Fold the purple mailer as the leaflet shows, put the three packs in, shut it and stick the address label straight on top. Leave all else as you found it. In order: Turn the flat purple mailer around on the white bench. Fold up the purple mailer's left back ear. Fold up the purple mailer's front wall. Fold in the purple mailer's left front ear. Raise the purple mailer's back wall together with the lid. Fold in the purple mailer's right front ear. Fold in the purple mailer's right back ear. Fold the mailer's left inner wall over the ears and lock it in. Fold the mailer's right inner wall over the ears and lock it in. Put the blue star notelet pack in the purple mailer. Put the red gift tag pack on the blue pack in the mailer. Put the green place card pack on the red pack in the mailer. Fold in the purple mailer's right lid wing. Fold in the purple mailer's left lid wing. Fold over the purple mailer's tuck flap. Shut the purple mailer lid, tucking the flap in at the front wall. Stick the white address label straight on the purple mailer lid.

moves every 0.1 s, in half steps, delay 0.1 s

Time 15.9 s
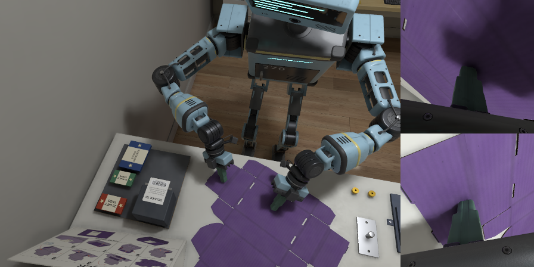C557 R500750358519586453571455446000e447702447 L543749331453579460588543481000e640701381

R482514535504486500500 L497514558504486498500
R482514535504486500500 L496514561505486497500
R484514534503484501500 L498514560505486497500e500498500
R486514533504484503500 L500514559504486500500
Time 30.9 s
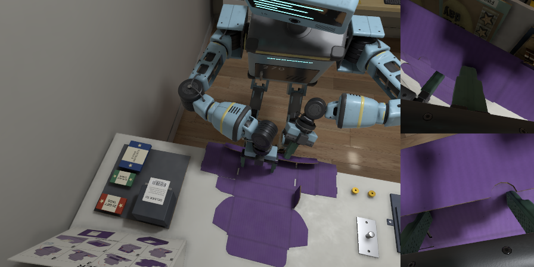C557 R534751370497600492597501475104e475698421 L562743377459579454591534478000e657683383

L501496502503500501500
L505490518506500499500
L509486543510504497500
L515488562516506496500e511480503
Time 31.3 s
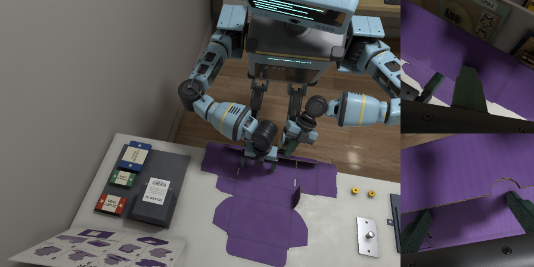C557 R534751370497600493597501475104e475698421 L562741380460580456591534478000e658682383

L527502563521504498500e520490507
L543518554525500500500e543504513
L569524531528492505500
L589520505528486510500
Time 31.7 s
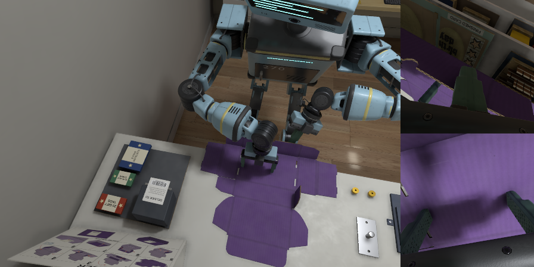C557 R534751370497600493597501475104e475697421 L570742393459586470591537482000e663681385

L589522479527484513500
L577524466527486513500
L554522469522488511500
L535516477513492507500
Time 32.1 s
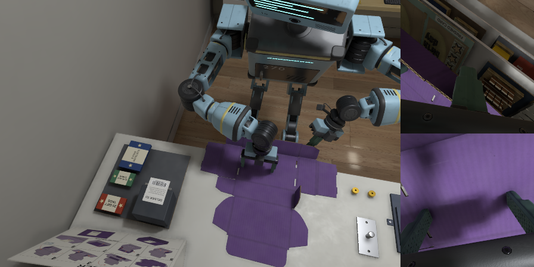C557 R534751370497600493597501475104e475698421 L588747388454587482588547501000e687686397

L516508487506496503500
Le502494504
L498502496
hold
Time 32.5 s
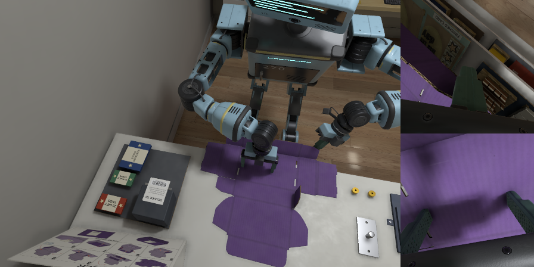C557 R534751370497600493597501475104e475697421 L591748387452587485587549505000e693687402

L500502496
L499500480502502499500
L496496463504502498500
L481488444510504497500
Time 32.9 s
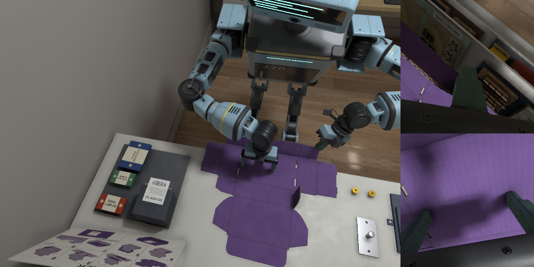C557 R534751370497600493597501475104e475697421 L591748384453587486587548505000e693686402

L466482432514506497500
L445482439517510498500
L427486457520512499500e420490448
L415494485519516501500e417500451
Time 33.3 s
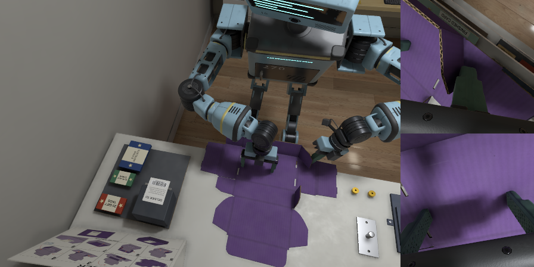C557 R534751370497600493597501475104e475697421 L582744372454589498589546505000e684684395

L414500510516518505500e423508462
L428510534512518505500
L444514548508518507500
L465518548506514506500
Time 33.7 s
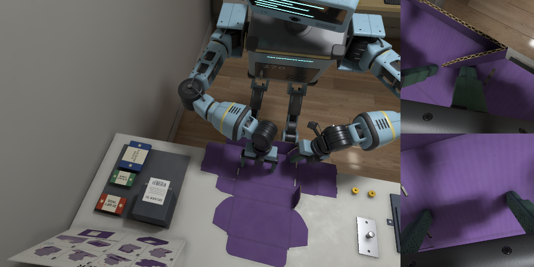C557 R534751370497600493597501475104e475697421 L565744376453587514588548498000e667685386

L480514538505510504500
L491510521
L497504504
L504498486499498498500
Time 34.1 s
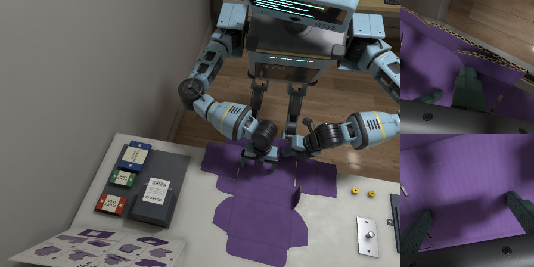C557 R534751370497600493597501475104e475697421 L562746383452585519586550494000e664688385

L512492468496492497500
L533478448495486496500
L553464438493482495500e540468515
L560442447493482495500
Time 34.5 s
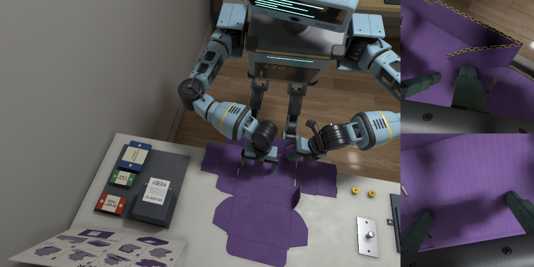C557 R534751370497600493597501475104e475697421 L567743376452587513588548499000e666687386

L552428470492486493500
L533430480483496489500
L516454487475504484522
L503472485472508481500
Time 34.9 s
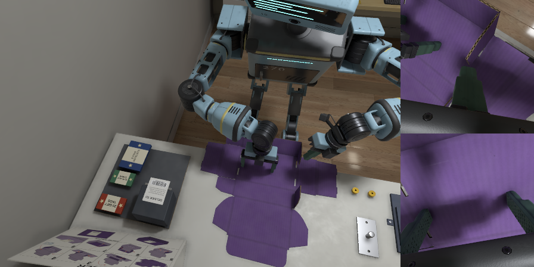C557 R534751370497600493597501475104e475698421 L576729370458591500591542500000e674678390

L497486486473512480532
L494492485473514480500
L492492486472512481510e468462495
L493492488474510482500e470466496
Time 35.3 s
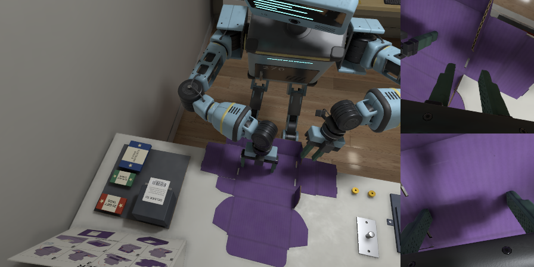C557 R534751370497600493597501475104e475698421 L576726367470594484595528485040e669671389

L494494489481508485500
L499500494491506491500
L500500496496502497500
hold
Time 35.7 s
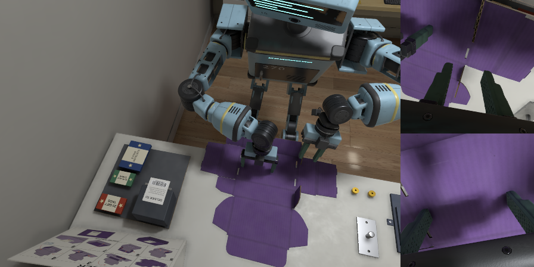C557 R534751370497600493597501475104e475697421 L575724366477594474596517477040e665666388

hold
L495502487504500498500
L489504472506502494500
L481506449512502489500
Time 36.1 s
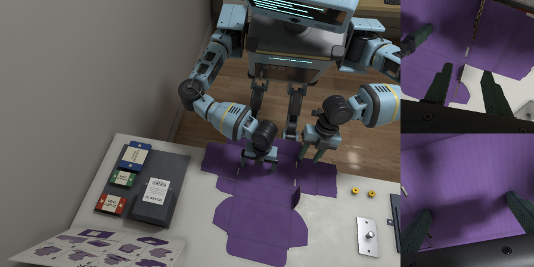C557 R534751370497600493597501475104e475697421 L575724364478594475596516477040e664666388

L476508431517502484500
L473508419519502481500
L472508418519504481500
L474510426518504483500
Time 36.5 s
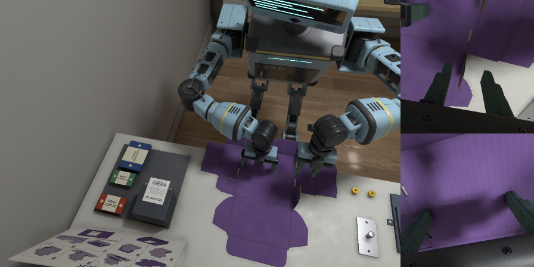C557 R534751370497600493597501475104e475697421 L569725350489599487597507477040e651668384

L477516435517502484500
L482526446516500487496
L488542465516500491500
L496552480513500495490
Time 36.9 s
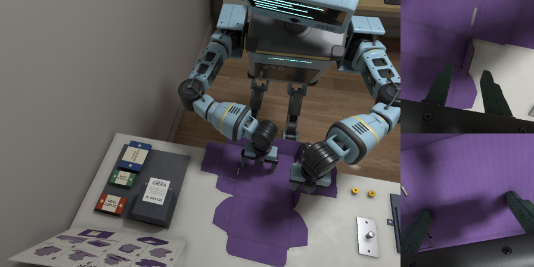C557 R534751370497600493597501475104e475697421 L565730338500600500597500475036e630673382

L498548492
L498532496502500499500
L499518498
hold
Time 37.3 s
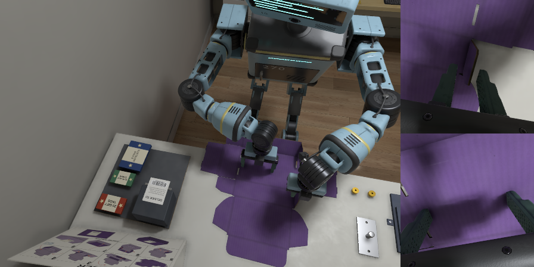C557 R534751370497600493597501475104e475697421 L564738337501600505597500475028e624679382

L501502497
L501500497500500500490
hold
hold
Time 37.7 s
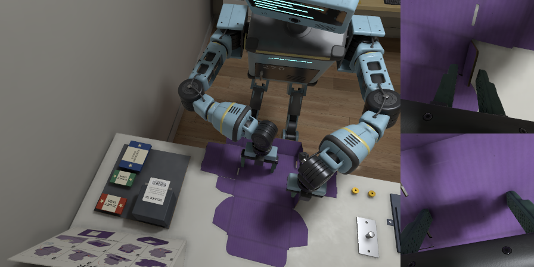C557 R534751370497600493597501475104e475697421 L564738337501600505597500475019e624679382

hold
L500504496500500500482
hold
hold
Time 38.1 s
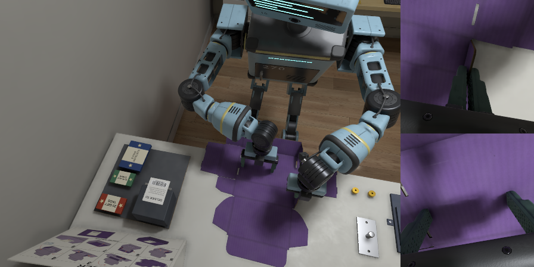C557 R534751370497600493597501475104e475697421 L564738337501600505597500475003e624679382

hold
L499502498
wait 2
L503498510500498500505
L506494524498498501500e530480497
L507490539500500500500
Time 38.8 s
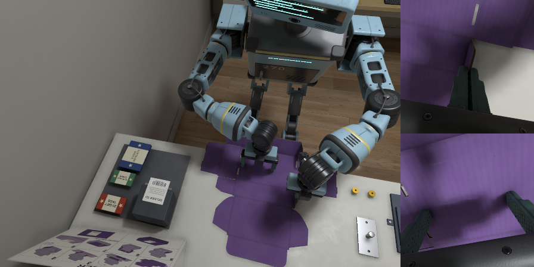C557 R534751370497600493597501476104e475697421 L565738337501600504597500475002e626679382

L509490550502500499500
L510496556502502499505
L509502559501504502500
L509512554495504503500
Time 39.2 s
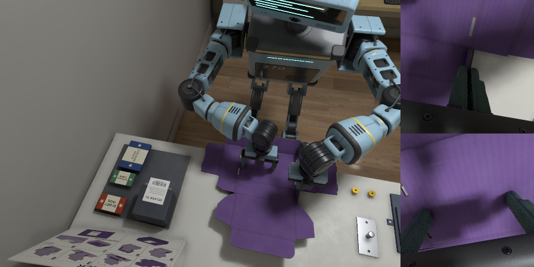C557 R534751371497600493598501478104e475697421 L567735345501600499597499477003e635674381

L508520553490502503500
L508526548486502503500
L507532546480504506500
L507538539474504507500
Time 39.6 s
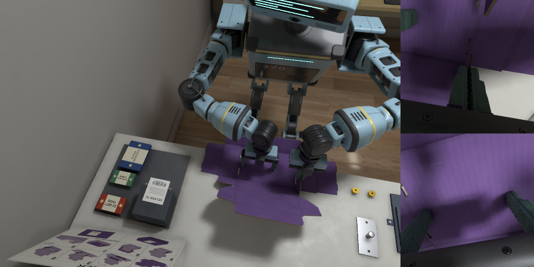C557 R534751371497600493598501478104e475697421 L569737354497599487597500477003e644671382

L505542531474502507500e520500503
L501548520488502502500e504504500
L499550507e495518496
L496552493508502498500e487526493
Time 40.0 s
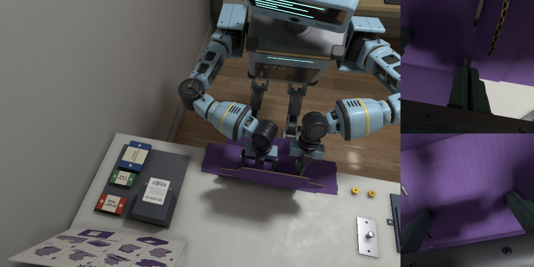C557 R534751371497600493598501478104e475698421 L571742360492594468597500477003e649670383

L493554483512502498500
L494550480512502498500
L497544481513502495500
L499538485518502495500
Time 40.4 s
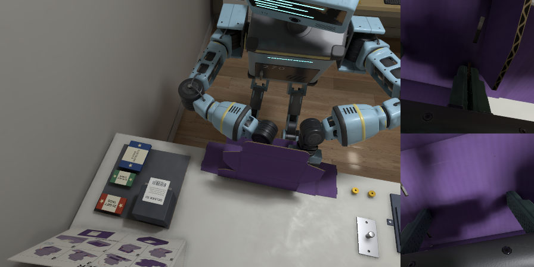C557 R534751370497600492597501475104e475698421 L570749360493596473597501476003e647674382

L499530489521502493500
L499526489523500492500
L500526491524500494500
L500524491516500496500
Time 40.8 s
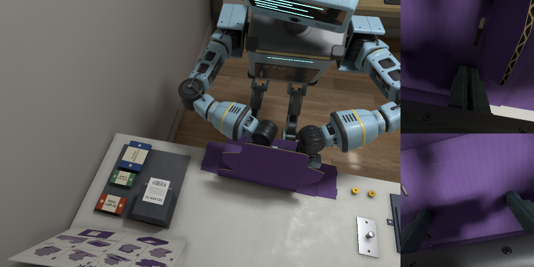C557 R534751370497600492597501475104e475698421 L570751359496599485597500476003e645676382

hold
hold
R498514505 L501524490505500497490
R499492507502498499485
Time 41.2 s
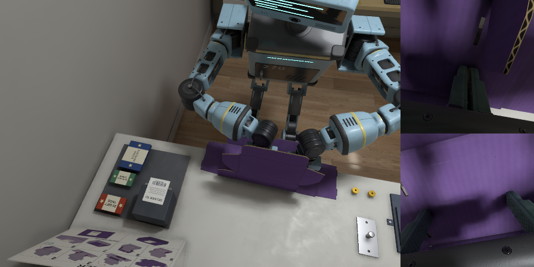C557 R534751370497600492597501475104e475698421 L570751359497599489597501476003e644677381

R496454514495502496500
R491414516491506491460
R478404530489510483460
R464416542489512476460
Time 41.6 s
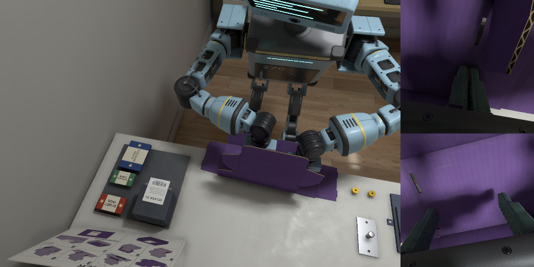C557 R533742373500599489596497473075e471694423 L569751358497599490597500475003e644677381

R443442551489516474460
R428468557489516474460
R417486561488516473468e401510619
R415496562490516473500e406510637
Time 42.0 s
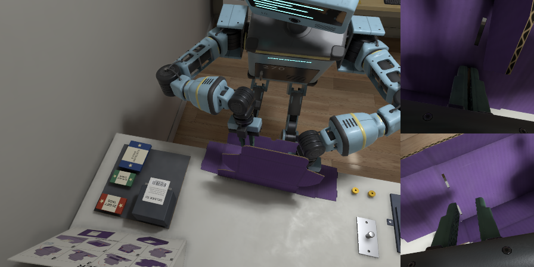C557 R522728384516596478590477464017e452692439 L569751358497599490597500475003e644677381

R423512564491516475500
R433528570490514478500
R447548574493512483500
R464564569495510487500
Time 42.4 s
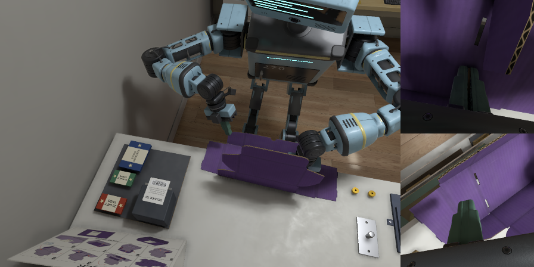C557 R506730399530590468580458457000e435694469 L569751358497599490597500475003e644677381

R498580547498506492500
R525582516500502496500
R538556473504500498500
R533520439506498499500e516524421
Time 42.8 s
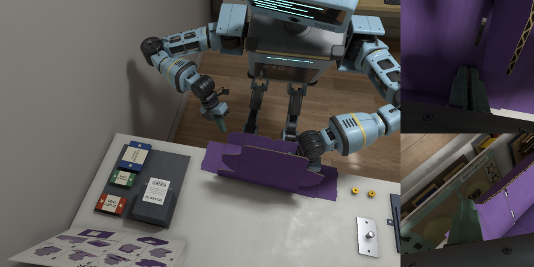C557 R504745410534587464575451455000e432698485 L569751358497599490597500475003e644677381

R521490421510496497500e520510414
R511476419513494495500e525500416
R526478422518490495500
R546480430517488493500
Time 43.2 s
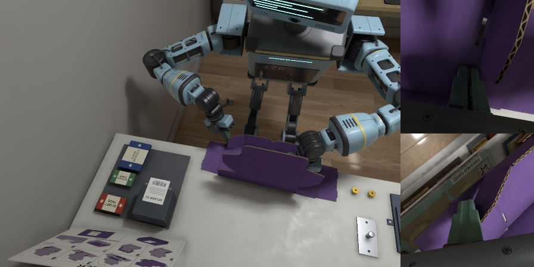C557 R509745396537588470575453453000e436701468 L569751358497599490597500476003e644677381

R567488448515484490500
R581498470512482489500
R581512495509482491500
R571520514504482491500
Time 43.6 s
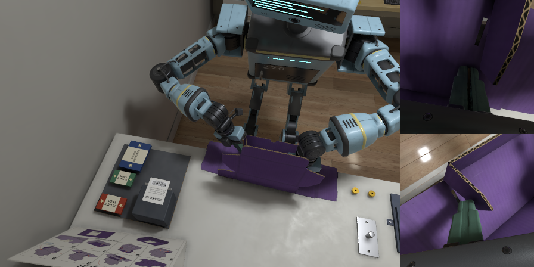C557 R523742385546588486577453457000e446703449 L569751358497599490597500476003e644677381

R553522523502486492500
R535518522502490495500
R516512512
R503504501
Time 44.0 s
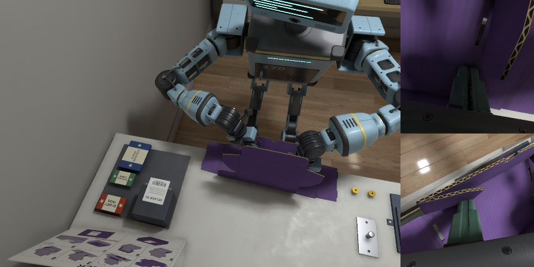C557 R534746389551586493579450464000e450707445 L569751358497599490597500476003e644677381

R490496490500502500500
R475488479499508503500
R449474473497514506500
R429460473496518509500
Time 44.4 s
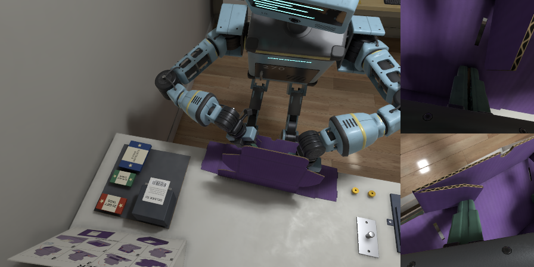C557 R533745388551586492578450462000e449707445 L569751358497599490597500476003e644677381

R425440483496518509500e469452530
R433430493496514505500e471454531
R432446480493510495500
R425472458488504486500
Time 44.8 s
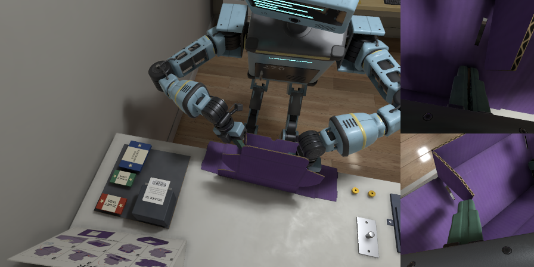C557 R518732385545588483576453455000e444698451 L569751358497599490597500476003e644677381

R427496435487500480500
R436512428486500478500
R462514450491500487500
hold
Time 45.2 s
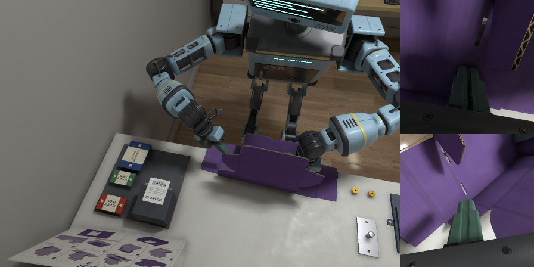C557 R503730373555579474568439459000e441701456 L569751358497599490597500476003e644677381

hold
hold
hold
hold
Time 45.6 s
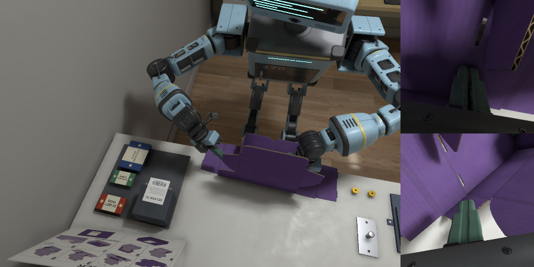C557 R501730371557578473567437460000e441702456 L569751358497599490597500476003e644677381

R499502494
hold
R500502496502500499500
hold
hold
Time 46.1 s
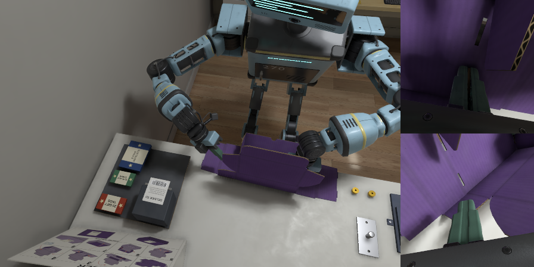C557 R501730371557578473567437460000e441702456 L569751358497599490597500476003e644677381

R482510458497500495500
R464520420494500489500
R470536414495500491500
R488546436
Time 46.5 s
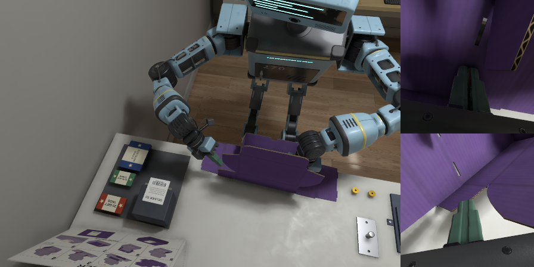C557 R498732363560575472564434461000e444704451 L569751358497599490597500476003e644677381

R504548482495502503500
R513544525489502506500e479512536
R517528552481500510500
R521512561475500513500
